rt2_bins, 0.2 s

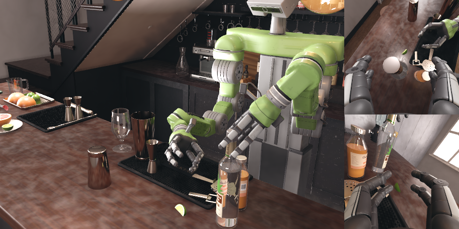R 647 36 116, 68 71 -17, 70 -57 44, 42, tips 18 -29 147, 18 29 146, -18 29 147, -18 -29 147. L 673 218 251, 32 -54 -78, -91 -40 -10, 126, tips 18 74 147, 18 -74 147, -18 -74 147, -18 74 147. Camera 1421 677 639, -70 -63 -34, -67 74 0

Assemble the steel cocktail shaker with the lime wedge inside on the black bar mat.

0 149 143 125 103 158 134 169 128 128 128 128 128 128 128 128 128 128 128 128 128 128 128 128 128 128 0 128 128 128 128 128 128 128 128 128 128 128 128
